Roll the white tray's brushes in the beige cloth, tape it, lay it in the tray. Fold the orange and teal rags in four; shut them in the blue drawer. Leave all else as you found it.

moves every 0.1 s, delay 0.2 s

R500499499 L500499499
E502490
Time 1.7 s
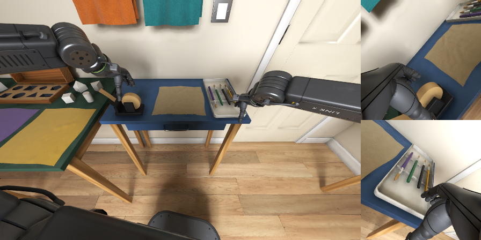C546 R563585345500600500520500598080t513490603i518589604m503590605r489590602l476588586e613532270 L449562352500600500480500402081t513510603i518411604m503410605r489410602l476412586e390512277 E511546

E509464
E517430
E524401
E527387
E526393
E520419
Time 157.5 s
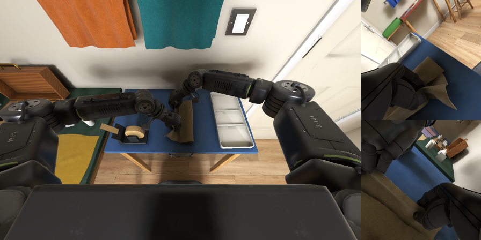C558 R495623350500600500400500505000t515537602i520547605m506544604r492536547l482535542e578564309 L493623318499600500400499505000t513465603i519454605m504455604r491464547l482465543e401568297 E500558

R507490499500500503500 L509490499500500505500
R508491499500500503500 L510491499500500505500
R509492499500500504500 L510491499500500506500
R510493499500500504500 L511493499500500506500
R511495499500500505500 L512494499501500507500
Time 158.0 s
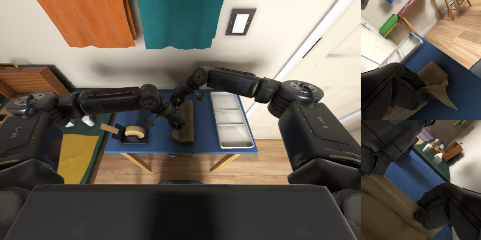C558 R498619350495600500400495505000t515537602i520547605m506544604r492536547l482535542e582564308 L497618318492600500400492505000t513465603i519454605m504455604r491464547l482465543e406566302 E500558

R512496499500500505500 L513496499501500507500
R512496499500500505500 L513497498500500507500
R512497499500500505500 L513497499500500507500
R511498499500500505500e510502494 L513498499500500507500
R510499499500500504500 L512498499500500506500
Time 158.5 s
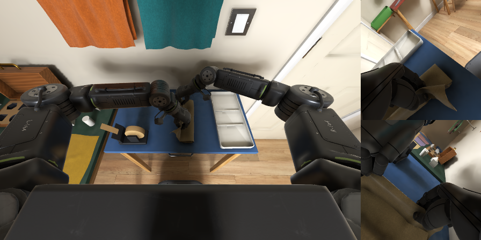C558 R503617350488599500401488505000t515537602i520547605m506544604r492536547l482535542e588566305 L502617318481598500402481505000t513465603i519454605m504455604r491464547l482465543e414564307 E500558

R509499499500500503500 L510499499500500506500
R507499499500500502500 L507499498
R504499499500500502500 L504500499501500503500
R502499499
hold
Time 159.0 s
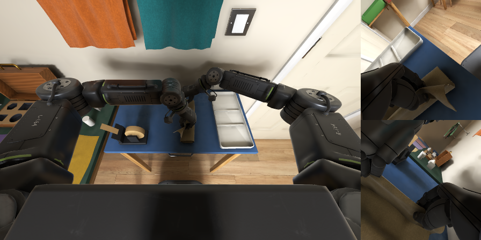C558 R506617350483599500402483505000t515537602i520547605m506544604r492536547l482535542e591567302 L505617318474596501404474505000t513465603i519454605m504455604r491464547l482465543e421562310 E500558

hold
L500499498
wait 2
R501500499 L502500499500500501500
R503500499501500501500 L503500499500500502500
R505500499501500503500 L506501499500500504500
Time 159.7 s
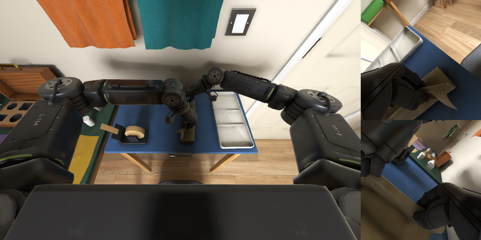C558 R506617350482598500402483505000t515537602i520547605m506544604r492536547l482535542e591567302 L506617317473596501404473504000t513465603i519454605m504455604r491464547l482465543e422562311 E500558

R507501499500500504500 L508501499500500506500e517494507
R508501499500500504500 L510501499500500507500e520491508
R509502499500500505500 L510502499500500508500e524487509
R509502499500500505500 L510503499500500508500e525487508
R509503499500500505500 L510503499500500508500e525487507
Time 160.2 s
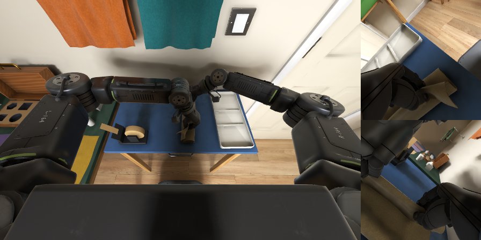C558 R509617350477597500403477504000t515537602i520547605m506544604r492536547l482535542e594569300 L509617317465594500406465505000t513465603i519454605m504455604r491464547l482465543e429559313 E500558

R509504499500500505500 L510503499500500508500e526488506
R509504500500500506500 L510504499500500509500e526489505
R509505500500500506500 L509504498501500509500e526490504
R509504499500500506500 L509505499501500509500e526490503
R508505498500500506500 L509506499500500508500e526491502
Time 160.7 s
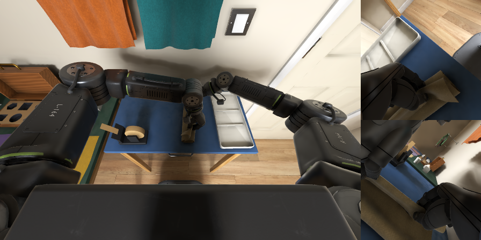C558 R513619350469595500405469505000t515537602i520547605m506544604r492536547l482535542e596573296 L513619317453588500412453505000t513465603i519454605m504455604r491464547l482465543e440554316 E500558

R508506499501500506500 L508506499500500508500e526491501
R507506499500500505500 L507506499500500507500e525491501
R506505499500500505500 L505505499501500507500e521492499
R503503499 L504503499e516496500
R502501500 L502501499500500503500e510497499
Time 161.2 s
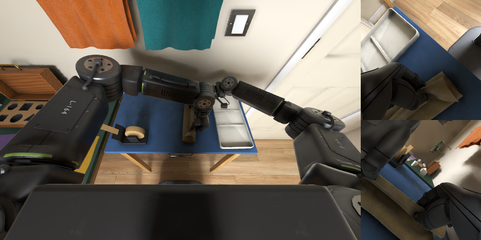C558 R516621350461592500408461504000t515537602i520547605m506544604r492536547l482535542e598577293 L516621317443582501418443505000t513465603i519454605m504455604r491464547l482465543e451550316 E500558

R500502499500500501500 Le505501500
hold
Lt503483492
hold
hold
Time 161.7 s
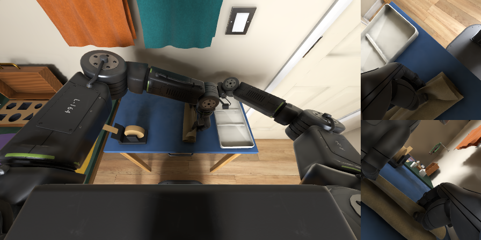C558 R517621350459591500409459504000t515537602i520547605m506544604r492536547l482535542e598577292 L517621317441580500420441505000t513465603i519454605m504455604r491464547l482465543e454548316 E500558

hold
hold
hold
R498499499 L498500499
hold
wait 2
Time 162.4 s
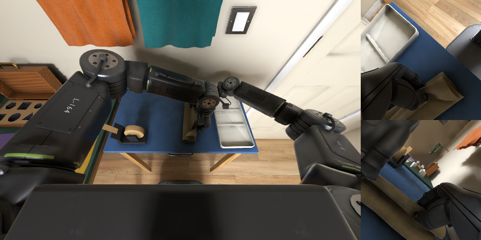C558 R517621350459591500409459504000t515537602i520547605m506544604r492536547l482535542e598577292 L516621317441580500420441505000t513465603i519454605m504455604r491464547l482465543e453548316 E500558

hold
hold
hold
R500499499500500499500 L500499499501500499500
R501498499500500498500t500507497i499497499m499499499r500500501l500500501 L501498499501500497500t502491496i500504498m501502498r500500501l500500501
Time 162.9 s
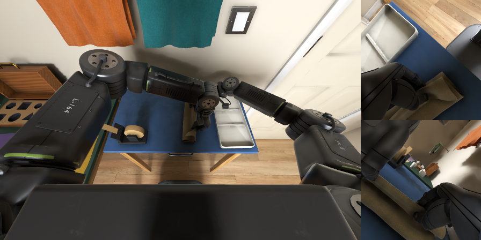C558 R517621350459591500409459504000t515537602i520547605m506544604r492536547l482535542e598577292 L516621317441580500420441505000t513465603i519454605m504455604r491464547l482465543e453548316 E500558

R502497499500500496500t498487503i500513502m500516502r500499503l500499503 L502497499500500495500t500511501i501487501m502486501r500500503l501502502
R502497499500500495500t498469502i500526501m500529501r500498507l501498506 L502496499500500493500t500529502i501476501m501474501r500501505l501502505
R502496499500500494500t498465502i500526500m500527501r500499504l500499504 L502495499500500492500t499534502i500472500m501475501r500502507l501502505
R502495499500500494500t499475500i500518499m500519500 L501495499500500492500t500524501m500481500
R502494499501500494500r500500502l500500501 L501494499500500491500i500491499l500500502
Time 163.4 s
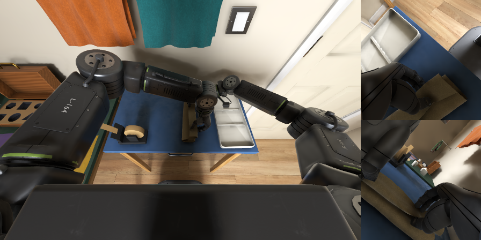C558 R518620350464593500407464504043t513513605i520569606m506568606r492534552l482533547e599575293 L518620317447585501416447504040t513487605i520433606m505433606r491465552l482467547e451548316 E500558

R502494499500500494500m500504500 L500494499500500491500l500500501
R501494499500500494500t500499500l500500501 L500494499500500491500l500500501
R501494499500500495500r500500502l500500501 L500494499500500491500
R501493499500500495500 L499493499500500491500
R501492499500500496500 L499492499500500491500
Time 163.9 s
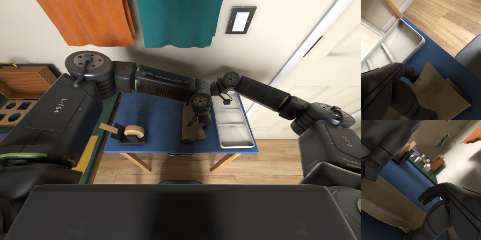C558 R519618350472596500404472504062t512502605i520576605m505577606r492534554l481533549e599571295 L519618317458591501409458504060t513497605i520424605m505425605r491466555l482468550e444549316 E500558

R501491499500500496500l501500501 L498492499500500492500
R501491499500500497500 L498491499500500491500
R501491499500500497500 L497490499500500491500
R502490498500500497500 L497489499500500491500
R502489498500500497500 L496488499500500491500
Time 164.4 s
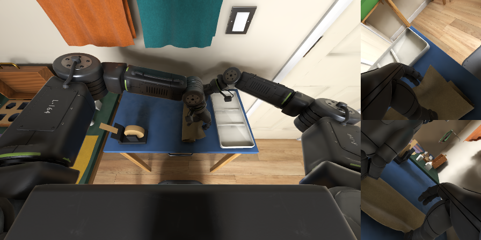C558 R520615350477597500403477505062t512502605i520576605m505577606r492534556l482533550e600568295 L519615317471596501405471505060t513497605i520424605m505425605r491466555l482468550e437550316 E500558

R502487498500500497500 L496487499500500491500
R502486498 L495487499500500491500
R502487498500500498500 L495487499500500492500
R502488498 L496488499500500493500e484499496
R502489498500500498500 L496489499499500494500e489497497
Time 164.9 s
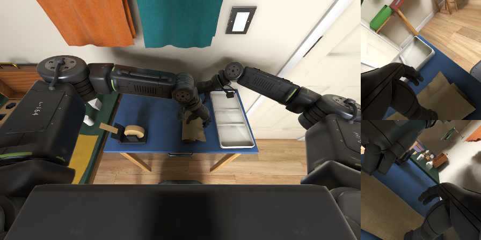C558 R521610350481598500402481505062t512502605i520576605m505577606r492534556l482533550e601565296 L518609317483599501401483505060t513497605i520424605m505425605r491466555l482468550e429550314 E500558

R501492498 L497492499499500495500e490499497
R501495498 L498494499
R500496499 L499496499500500498500
hold
L499499499
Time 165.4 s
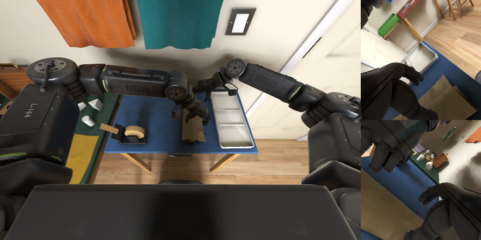C558 R522608349483599500402483505062t512502605i520576605m505577606r492534556l482533550e602564295 L517607317490600500401490505060t513497605i520424605m505425605r491466555l482468550e425551313 E500558

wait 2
L494498498500499499500t500496500i500507500m500506500
L488497497500497497500t500491500i500512500m500511500
L479496496501495496500t500490500i500513500m500512500
L473495496501493495500t500490500i500505500m500507500
L467495495501491495500t500492500i500505500m500505500
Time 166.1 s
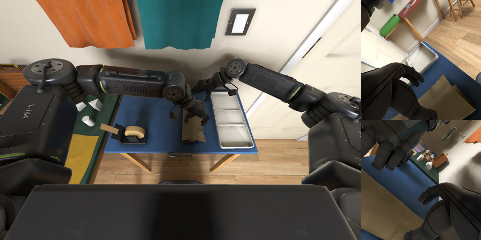C558 R522608349483598500402483505062t512502605i520576605m505577606r492534556l482533550e602564295 L514607317493600500400493502043t513490605i520435605m505434605r491466555l482468550e420551311 E500558

L465496494500489495500t500491499i499505500m500506499
L463498492500488496500t500500499i500502500m500502500
L463499492500487497500t500495499i500502500m500503499
L464501491500486499500t500501500i500499500m500499500
L465502491500485500500
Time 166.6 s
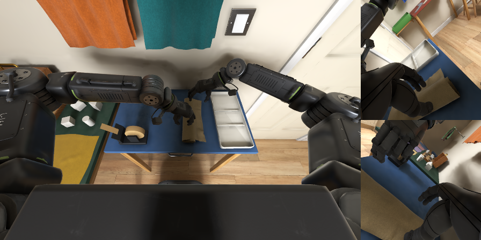C558 R522608349483598500402483505062t512502605i520576605m505577606r492534556l482533550e602564295 L501605315500600500401500488029t513482604i520440605m505440605r491466555l482468550e403552302 E500558

L465504490500484500500e470499472
L465505490499483500500
L466507488499482500500
L468508488499482501500
L472508489500484501500
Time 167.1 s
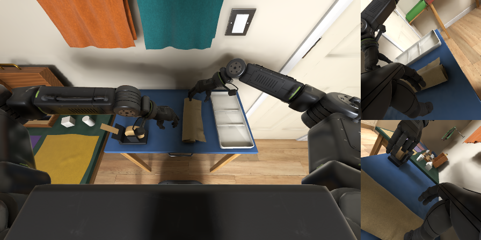C558 R522608349483598500402483505062t512502605i520576605m505577606r492534556l482533550e602564296 L485607312501600500406501465030t513482604i520439605m505440605r491466555l482468550e389553289 E500558

L476507491500487501500
L483505493500490500500
L489504496500493500500
L494502498
hold
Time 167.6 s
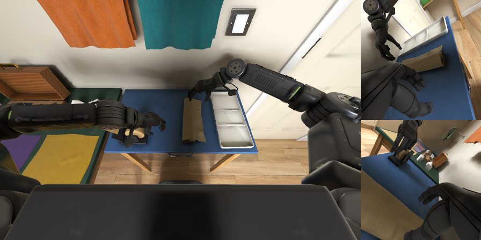C558 R522608349483599500402483505062t512502605i520576605m505577606r492534556l482533550e602564296 L475610308500600500416500446030t513482604i520439605m505440605r491466555l482468550e382555279 E500558

hold
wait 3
Rt504502500i500503499
Rt527517499i501513497m500508500r500498505l500500501
Rt545539489i502530489m499524498r498507529l499500514
Rt543559473i502533484m499542488r494543545l494516533
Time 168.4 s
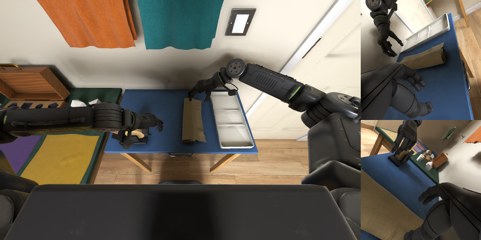C558 R522608349483599500402483505062t515503605i520578605m505577606r492534556l482533550e602564296 L473610308500600500417500444030t513482604i520439605m505440605r491466555l482468550e382555278 E500558

Rt516566462i501527483m498538485r493581526l485553531
Rt491553466m499524486r494580498l485565511
Ri500507493r499550480l488550493
Rt488511493i500505494m500507493l497526485
Rt494503500r501505495l500509492
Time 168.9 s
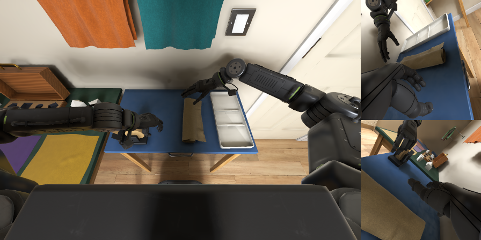C558 R522608349483599500402483505024t553584564i522617586m504624591r484616587l467593580e602564296 L473610308500600500417500444030t513482604i520439605m505440605r491466555l482468550e382555278 E500558

Rl502502499
Rl500501498
hold
Rl499501498
Rl499503496
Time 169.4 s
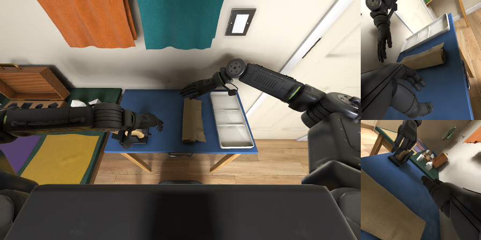C558 R522608349483599500402483505025t547586564i522620581m504629586r485621582l467602574e602564296 L473610308500600500417500444030t513482604i520439605m505440605r491466555l482468550e382555278 E500558

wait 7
R501499499
hold
hold
hold
R501502496500500501500
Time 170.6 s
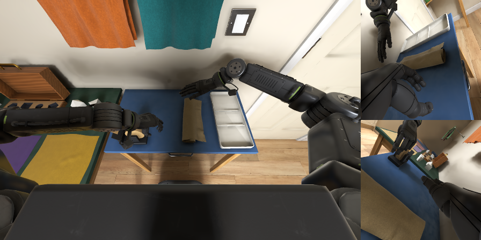C558 R523608349483599500402483505025t547587564i522620581m504629586r485621582l467603572e602564296 L473610308500600500417500444030t513482604i520439605m505440605r491466555l482468550e382555278 E500558

R501506493500500503500
R502510490500500505500
R502513488501500506500
R503516486500500506500
R502518485500500506500
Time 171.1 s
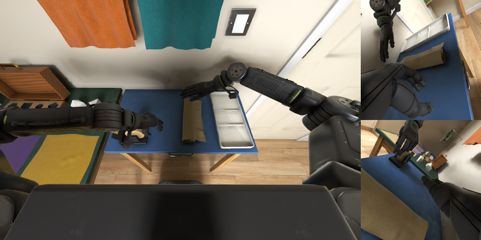C558 R523611347478598500403478505025t547587564i522620581m504629586r485621582l467603572e604566293 L473610308500600500417500444030t513482604i520439605m505440605r491466555l482468550e382555278 E500558

R502519485500500506500
R502519485500500506500
R502519485500500506500
R502520485500500506500
R502520485500500505500
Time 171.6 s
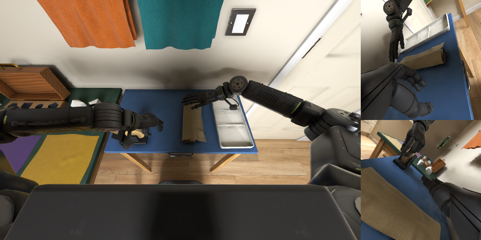C558 R523619341469595500405469505025t547587564i522620581m504629586r485621582l467603572e607572287 L473610308500600500417500444030t513482604i520439605m505440605r491466555l482468550e382555279 E500558

R501520485500500505500
R501520486500500504500
R501521488500500504500
R501522490500500503500e499510494
R501522493
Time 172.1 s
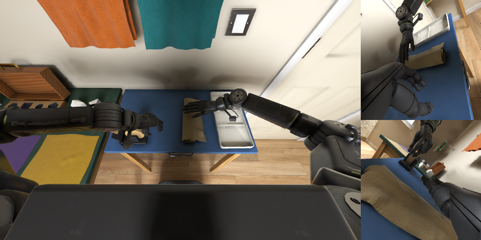C558 R524628335463593500407463505025t547587564i522620581m504629586r485621582l467603572e608578282 L473610308500600500417500444030t513482604i520439605m505440605r491466555l482468550e382555279 E500558

R500520495
R500517496
R500513497
R500509499
hold
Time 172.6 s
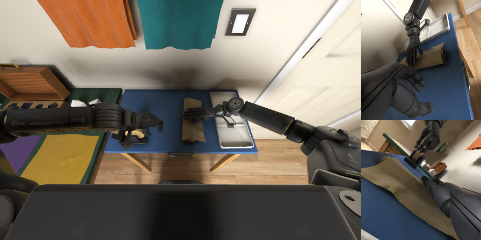C558 R524636333461592500408461505025t547587564i522620581m504629586r485621582l467603572e607582281 L473611308500600500417500444030t513482604i520439605m505440605r491466555l482468550e382555279 E500558

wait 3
R500500499
R500501499
hold
R500501499
R500501499
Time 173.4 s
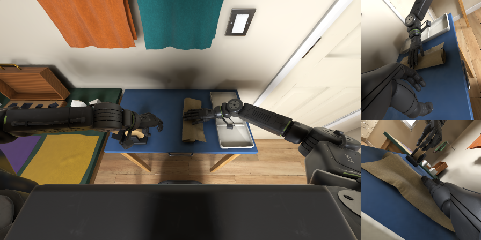C558 R524638333461592500408461505025t547587564i522620581m504629586r485621582l467603572e607583281 L473611308500600500417500444030t513482604i520439605m505440605r491466555l482468550e382555279 E500558

R501501499
hold
hold
R500500499
hold
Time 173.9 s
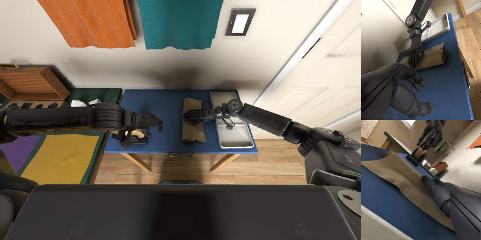C558 R524638333461592500408461505025t547587564i522620581m504629586r485621582l467603572e607583280 L473611308500600500417500444030t513482604i520439605m505440605r491466555l482468550e382555279 E500558

hold
R499500499
R498500499
R496500499
R495499500
R495499500
R494500500
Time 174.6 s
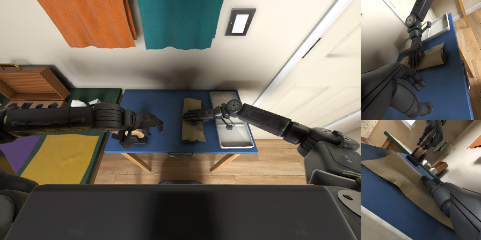C558 R523639333461592500408461505025t547587564i522620581m504629586r485621582l467603572e606583281 L473611308500600500417500444030t513482604i520439605m505440605r491466555l482468550e382555279 E500558

R494500499
R494500499
R494500499
R494500499
R494500499
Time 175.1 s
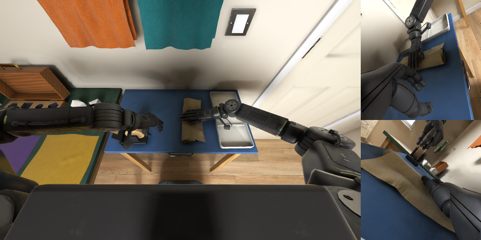C558 R521639333461592500408461505025t547587564i522620581m504629586r485621582l467603572e605584282 L473611308500600500417500444030t513482604i520439605m505440605r491466555l482468550e382555279 E500558

R494500499
R494500499
R494500500
R494500500
R494500500
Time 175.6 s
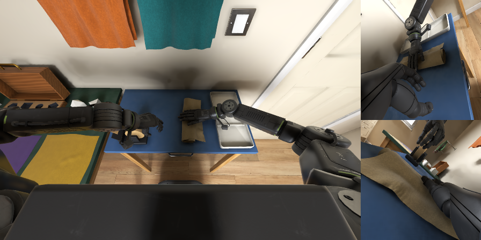C558 R518639333461592500408461505025t547587564i522620581m504629586r485621582l467603572e603585283 L473611308500600500417500444030t513482604i520439605m505440605r491466555l482468550e382555279 E500558

R495499499
R495499499
hold
hold
R499500499
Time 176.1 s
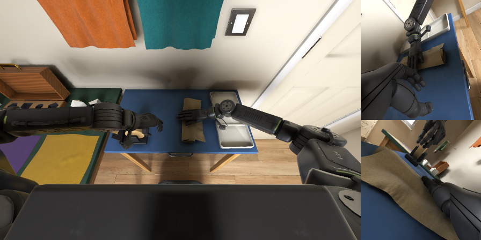C558 R516639334461592500408461505025t547587564i522620581m504629586r485621582l467603572e602585284 L473611308500600500417500444030t513482604i520439605m505440605r491466555l482468550e382555279 E500558

hold
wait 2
R500497499
R501494499
R502491499
R503489499500500499500e505491502
